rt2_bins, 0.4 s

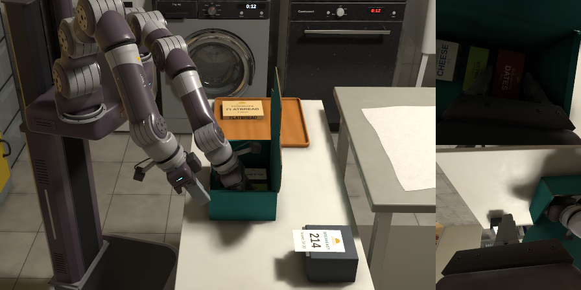R 464 -410 172, 46 20 -87, -39 92 0, 0. L 534 -196 24, 48 11 -87, 23 -97 1, 66. Base. Camera 777 -1438 986, -22 82 -53, 97 26 0

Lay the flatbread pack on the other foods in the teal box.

0 125 139 127 129 130 128 255 128 128 140 128 128 128 76 128 128 128
